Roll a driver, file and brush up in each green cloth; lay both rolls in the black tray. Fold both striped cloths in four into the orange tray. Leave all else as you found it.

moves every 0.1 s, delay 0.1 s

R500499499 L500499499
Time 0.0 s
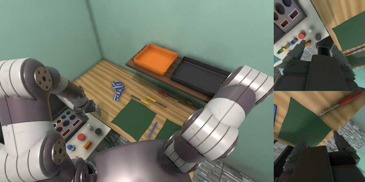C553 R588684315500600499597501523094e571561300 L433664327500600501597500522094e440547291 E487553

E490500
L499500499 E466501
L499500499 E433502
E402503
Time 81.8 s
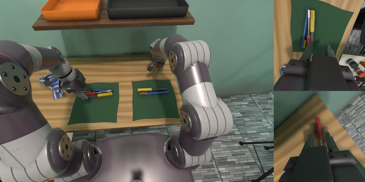C556 R538642401521587545591500458045e536557316 L437627331517599501507500400044e445535275 E494556

hold
hold
R502505502499499501500
R504510505498498501497
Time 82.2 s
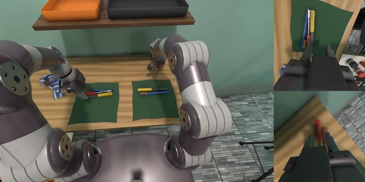C556 R538643402520587545591500459045e537558317 L437627332517599501507500400044e445535275 E494556

R505511506
R504510505499499501500
R502508502
R501505500
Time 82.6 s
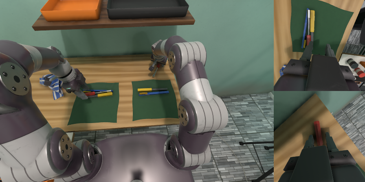C556 R540648404519588543592500460042e537561320 L437627331517599501507500400044e445535275 E494556

R500503499
R500503499
hold
hold
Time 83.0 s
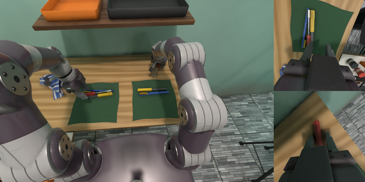C556 R540649404519588543592500460042e537562321 L437627332517599501507500400044e445535275 E494556

R500500499500500500488
hold
hold
R500500500
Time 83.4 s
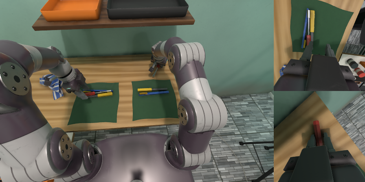C556 R540649404519588543592500460030e537561321 L437627332517599501507500400044e445535275 E494556

R500500500500500501487
hold
R500500500500500500500
hold
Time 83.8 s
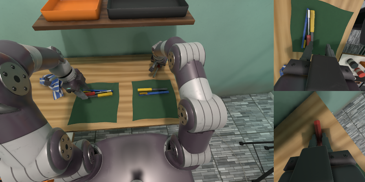C556 R540649404519588543592500460021e537562321 L437627332517599501507500400044e445535275 E494556

R500500499500500500490
R500500499500500500490
R500500499500500500490
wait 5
R499495497
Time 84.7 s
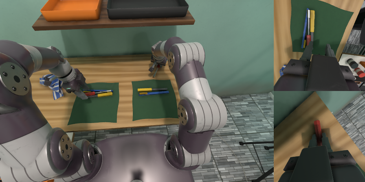C556 R540649404519588543592500460021e537562321 L437627332517599501507500400044e445535275 E494556

R499489494
R499486493
R499487491500501500500
R497489481500506500500
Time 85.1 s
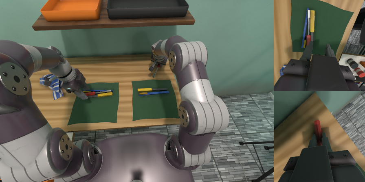C556 R539645402519588543592500460021e537558317 L437627331517599501507500400044e445535275 E494556

R495491468500512501500
R495492462500515500500
R495493461499516500500
R495493461499516500500
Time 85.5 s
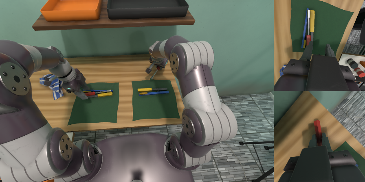C556 R538641389526588540583500444021e535553307 L437627332517599501507500400044e445535275 E494556

R495493461499516500500
R494493461499516500500
R495494464499514500500
R497496477500509500500
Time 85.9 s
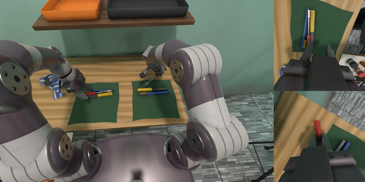C556 R535639372535588532568500426021e534549298 L437627332517599501507500400044e445535275 E494556

hold
hold
hold
hold
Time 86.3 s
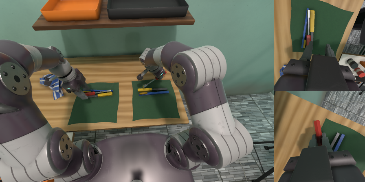C556 R535638368536588530564500423021e534548297 L437627332517599501507500400044e445535275 E494556

L500497499
Re499497502 L500494499e500495500
R500500499e499494504 L500491499e500490501
Re498493506 L501488499e500487501
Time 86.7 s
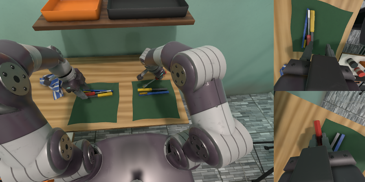C556 R535639368537588530564500423021e533549298 L437627332517599501507500400044e445534275 E494556

Re498492506 L501485499e500486500
Re498490507 L500483499e500484500
Re498490508 L500481499e500482500
Re498490508 L500480499e500481500
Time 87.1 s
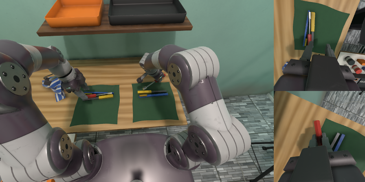C556 R535646368537588530564500423021e532551301 L437627332517599501507500400044e445533275 E494556

R500499499500500501500e498490507 L501480499e500481500
Re498491507 L501480499e500481500
Re497491507 L500480499e500482500
Re497492507 L500482499e500483500
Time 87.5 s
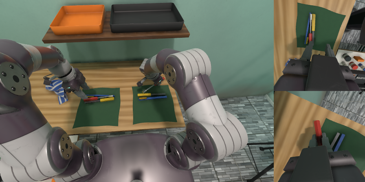C556 R535655368536588530563500423021e531555304 L437627332517599501507500400044e445533275 E494556

R501499499e498493507 L500484499e500484501
Re498493506 L501486499e500485501
R500498499e498495504 L501488499e500488501
Re499497502 L500492499e500493500
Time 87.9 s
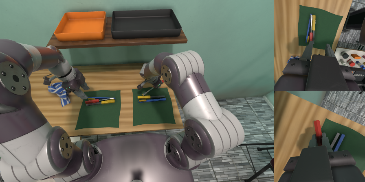C556 R535662368536588530564500423021e530559307 L437627332517599501507500400044e445534275 E494556

L500496499e500496501
Le500498501
hold
hold
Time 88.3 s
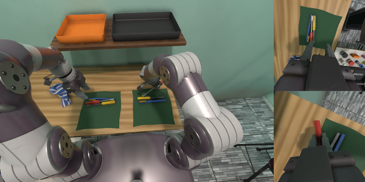C556 R535663368536588530564500423021e530560307 L437627332517599501507500400044e445534275 E494556

hold
R500499493500507500500
R500499486500514500500
R500499484500516500500
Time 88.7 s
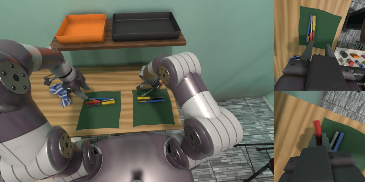C556 R535663365539588526555500417021e529560307 L437627332517599501507500400044e445534275 E494556

R500499484500516500500
R500500484500515500500
R500500484500516500500
R499500484499516500500
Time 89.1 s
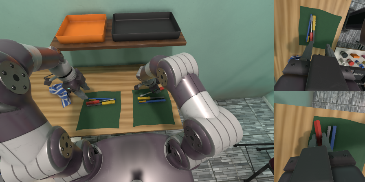C556 R535663359544588516533501406021e528561306 L437627332517599501507500400044e445534275 E494556

R499499484499516500500
R499499484500516500500
R500500484500514500500
R500503489500509500500
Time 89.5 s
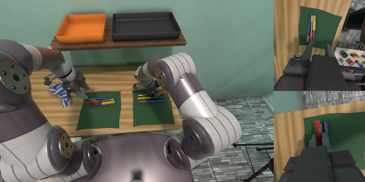C556 R534663352547588505510500401021e527561307 L437627332517599501507500400044e445534275 E494556

R500506495e497501506 Le501500500
R501507498
R501506499
R500503498
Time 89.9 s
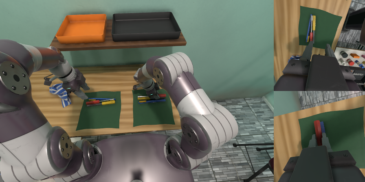C556 R534667351547588504507500400021e526562308 L437628332517599501507500400044e445534275 E494556

hold
hold
hold
R501502499
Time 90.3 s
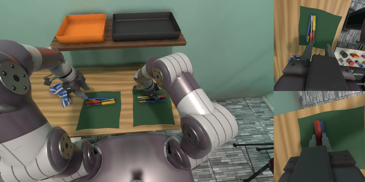C556 R534667350547588504507500400021e525562308 L437627332517599501507500400044e445534275 E494556

R501504498
R501505498
R500505497
R500504497
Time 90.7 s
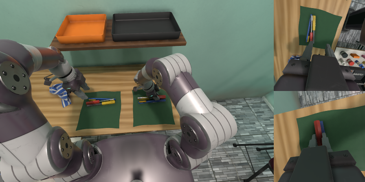C556 R534669350547588504507500400021e525564309 L437627332517599501507500400044e445534275 E494556

R501504497
hold
R500500499
hold
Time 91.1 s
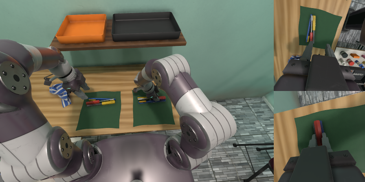C556 R534671349547588504507500400021e525564309 L437627332517599501507500400044e445534275 E494556

hold
hold
R501499499500500500510
R501499499500500500507
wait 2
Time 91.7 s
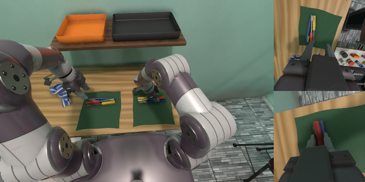C556 R534671349547588504507500400028e525564309 L437627332517599501507500400044e445534275 E494556

hold
hold
hold
R500499499500500500503
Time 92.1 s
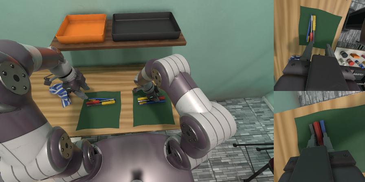C556 R534671349547588504507500400028e525564309 L437627332517599501507500400044e445534275 E494556

hold
hold
hold
hold
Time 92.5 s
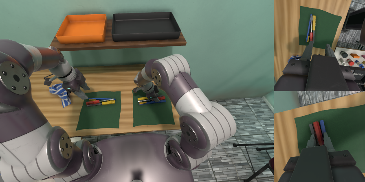C556 R534671349547588504507500400031e525564309 L437627332517599501507500400044e445534275 E494556

R500493499
R499486499500500500503
R498484499
R499485499500499501500
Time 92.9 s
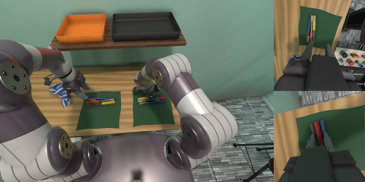C556 R534667349547588504508500400034e525562307 L437627332517599501507500400044e445534275 E494556

R504487500499495505500
R509487502498491509503
R512486502497489511500
R512486501497489511500
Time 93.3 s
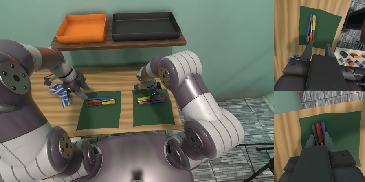C556 R536661350538592506517499402037e532555303 L437627332517598501507500400044e445534275 E494556

R511486501497489511500
R511486502497489510503
R511486501497489510500
R510487501497489510500
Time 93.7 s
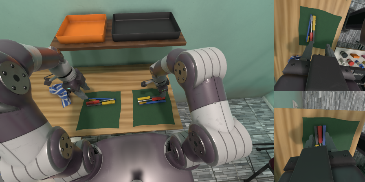C556 R541655351521598506534499406040e539549299 L437627332517598501507500400044e445534275 E494556

R507492501499493506500
hold
R500499499
hold
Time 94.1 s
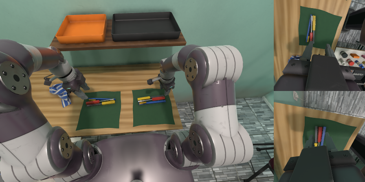C556 R543653351513599506542500409040e541548298 L437627332517599501507500400044e445534275 E494556

B500499500
B496492499
B489479497
B481466495
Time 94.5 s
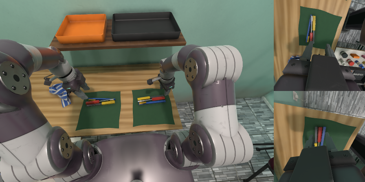C556 R544653351514599506541500409040e545548296 L438628331518598501507500400044e449534274 E494556

R505499497500500501500 B477458493
B476456493
B478459494
R498500501 B483469495
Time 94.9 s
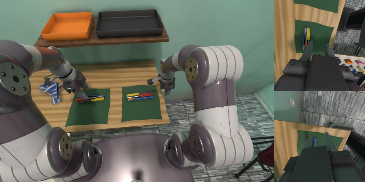C556 R542652351512599506541500409040e543548297 L436627332517599501507500400044e446534275 E494556

B490482497
hold
hold
hold
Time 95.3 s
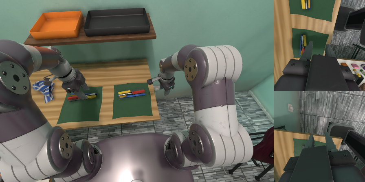C556 R542653351513599506542500409040e540548298 L436627332517599501507500400044e444534276 E494556

hold
hold
hold
hold
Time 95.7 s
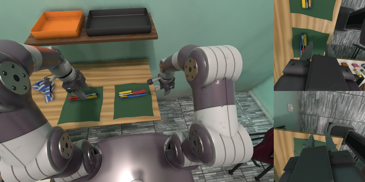C556 R543653351513599506542500409040e541548298 L437627332517599501507500400044e445534275 E494556

hold
R497500501499492500500 L504504503500500501500
R494500503499485501500 L509509507
R492501504498482501500 L510511509500499502500
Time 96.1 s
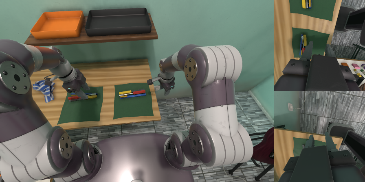C556 R542653352512599506549499413040e541548299 L438629333516599501507500400044e445535277 E494556

R492501503498482501500 L510511509500499502497
R492500503498482501500 L510510509
R493500503499482501500 L509510508501499501500
R493501503499482502500 L509510508501499502500
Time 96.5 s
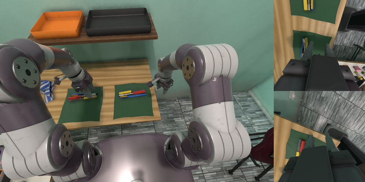C556 R538653354509599506571497430040e540548300 L442634337514599501508500400041e446537282 E494556

R492500503498482502500 L510511508500500502500
R492500503498483501500 L510511508
R493501503498483501500 L510510509500499501500
R493501503499482501500 L509510509501499502500
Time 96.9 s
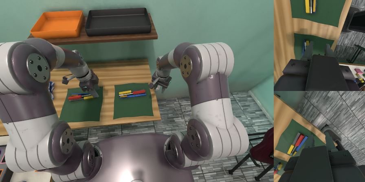C556 R535654355506600505587497452040e540549303 L447639341512599500509499400041e447539288 E494556

R493500502499482501500 L509510508501499502497
R492500502498482501500 L510510507
R492500503498483501500 L510510508500500501500
R493501503498483501500 L509510509500500502500
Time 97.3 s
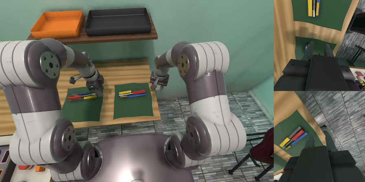C556 R532654357503600503597498478040e538550305 L451644345509600501510500400038e449542293 E494556

R493501503498482501500 L509511509500499502500
R492500503499482502500 L510509510
R492500503499482501500 L510508510501500501500
R493501504499483500500 L510507511
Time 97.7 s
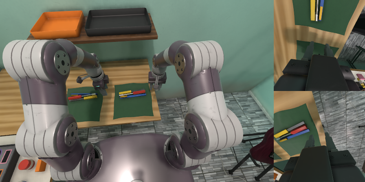C556 R528655358500600501600500505040e537551307 L455649350506600500511500401038e452545299 E494556

R493503506500483500500 L509507511500500501500
R492504507500483501500 L509508512500500501500
R492504507500483500497 L510508512500500501500
R492503507500482500500 L510507511500500501500
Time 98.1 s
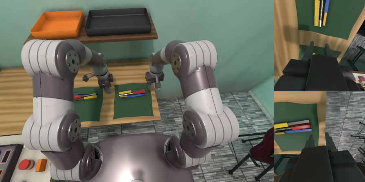C556 R525657361500600500595500532040e536554310 L459653355505600500511500401038e454549305 E494556

R492503507500482500500 L509507511
R492503507501483500500 L510507511501500501500
R492504507501483500500 L510508511
R493503507500483500500 L509508511500500501500
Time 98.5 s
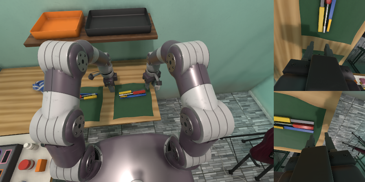C556 R521659365500600500583500556037e533556314 L464656361503600500511500401038e457553309 E494556

R493504507500483500500 L509507512500500501500
R492504508501483500500 L510507512501500501500
R492503507501483500500 L510507511501500501497
R492503506500482500500 L510508511500500501500
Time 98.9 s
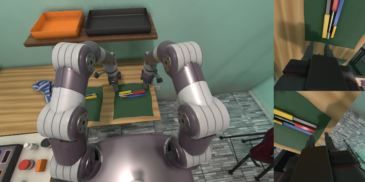C556 R518661368500600500565500576037e531559317 L468660366501600500511500401038e460558314 E494556

R492503507500482500500 L509508511500500501500
R492503508500483500500 L506506508
R492504507500483500500 L503504504
R492504506501483500500 L502503502
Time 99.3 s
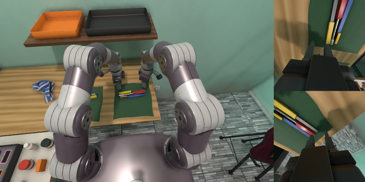C556 R514662372500600499542500591037e529562320 L471664370500600500511500401035e462563317 E494556

R493503506501483500500 L502503502
R495504506500485500500 L502503502
R496505505500488501500 L502504502
R497505503500489501500 L502504502
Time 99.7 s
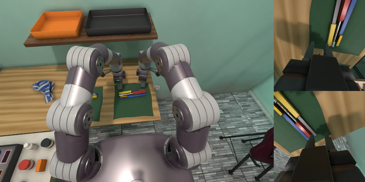C556 R512665375500600500518500598037e528565322 L472665372500600500511500401035e463564319 E494556

R498505503501489500500 L502503502
R498505503501489500500 L502503502
R497505503500489500500 L501504502
R497505504500489500500 L501504503
